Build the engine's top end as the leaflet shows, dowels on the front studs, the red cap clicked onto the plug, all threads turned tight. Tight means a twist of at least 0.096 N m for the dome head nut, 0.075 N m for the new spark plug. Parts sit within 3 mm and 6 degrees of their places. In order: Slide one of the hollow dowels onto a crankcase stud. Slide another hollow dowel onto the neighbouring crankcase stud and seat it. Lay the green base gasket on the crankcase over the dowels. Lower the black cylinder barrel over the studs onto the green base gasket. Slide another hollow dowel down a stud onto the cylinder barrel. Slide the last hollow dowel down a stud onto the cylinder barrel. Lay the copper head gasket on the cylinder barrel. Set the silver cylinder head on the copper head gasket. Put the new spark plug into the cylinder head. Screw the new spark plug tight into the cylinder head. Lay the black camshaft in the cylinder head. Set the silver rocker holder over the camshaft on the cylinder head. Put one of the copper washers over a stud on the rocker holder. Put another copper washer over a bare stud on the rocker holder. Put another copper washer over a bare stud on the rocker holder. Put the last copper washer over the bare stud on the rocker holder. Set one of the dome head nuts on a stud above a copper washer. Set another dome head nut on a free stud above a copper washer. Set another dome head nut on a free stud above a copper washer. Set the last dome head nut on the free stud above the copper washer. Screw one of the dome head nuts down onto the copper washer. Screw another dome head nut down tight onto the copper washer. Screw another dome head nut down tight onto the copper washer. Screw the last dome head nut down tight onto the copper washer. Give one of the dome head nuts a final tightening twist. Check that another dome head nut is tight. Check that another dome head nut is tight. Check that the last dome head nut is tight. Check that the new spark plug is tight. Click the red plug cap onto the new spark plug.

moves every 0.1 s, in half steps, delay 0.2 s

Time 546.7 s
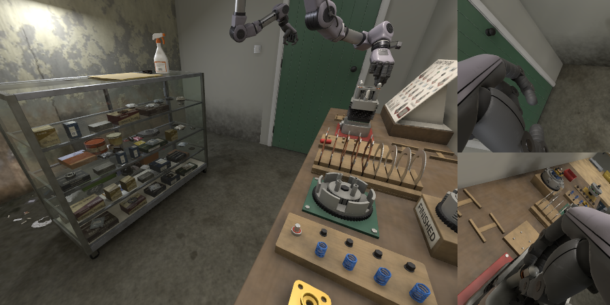C527 R666528473500600500491501400022t514528624i522566625m505564625r488542558l472539553e585470486 L606488634500600500406500467013t515473609i523434610m505457574r489460566l473463559e514472600

R497500501500384500500i500499500r500499505l500499504
R498500499500382500500m500497500r500499504
R498500499501384498500
R498500499501384498500r500499501
R496500498503382499500
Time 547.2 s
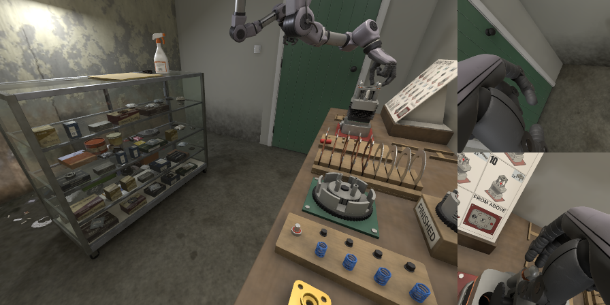C527 R665529474499600500577501436025t515527624i522566625m505567625r489541565l473538559e566474475 L605488634500600500406500467013t515473609i523434610m505457574r489460566l473463559e514472600

R498500499503380499500
R499500497502382501500
R500500500502382501500
R500498500504384502500
R501498498504382502500
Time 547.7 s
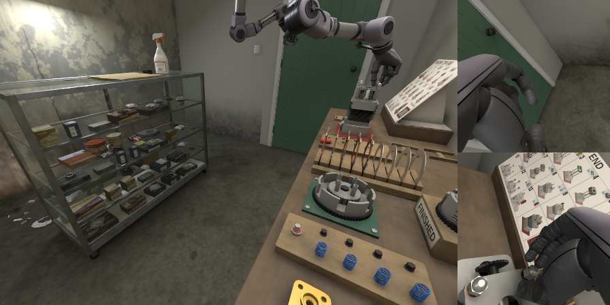C527 R665529473500600498588501548024t515527624i522566625m505566625r489540566l473538559e567469445 L605488634500600500406500467013t515473609i523434610m505457574r489460566l473463559e514472600

R501498498504384502500
R500498500504380502500
R502496501501384503500
R502496501501402503500
R499496502503418503500
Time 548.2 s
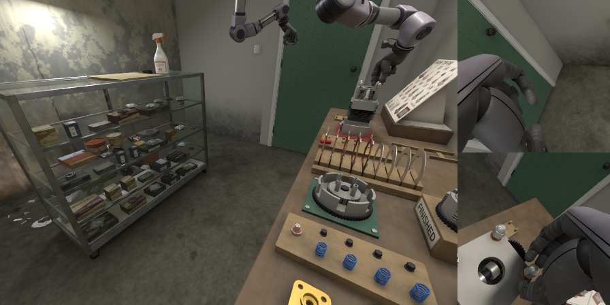C527 R665529473501600499498501600024t515527624i522566625m505566625r489540566l473538559e593462447 L605488634500600500406500467013t515473609i523434610m505457574r489460566l473463559e514472599

R497496501500452504500
hold
hold
R500500500
R502500501502494501500
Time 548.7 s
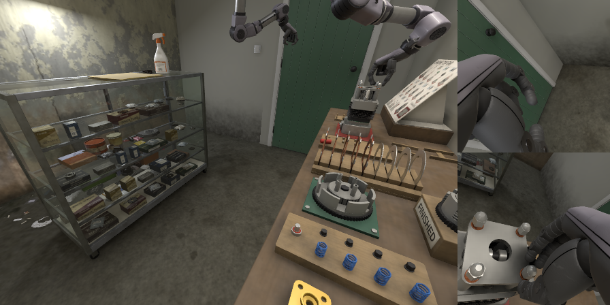C527 R665528473500600500451500587024t515527624i522566625m505566625r489540566l473538559e603459455 L605488634500600500406500467013t515473609i523434610m505457574r489460566l473463559e514472599

R500500500500460500500
R501500498500430500500
R503498503500448500500
R499498502499480502500
R496500498
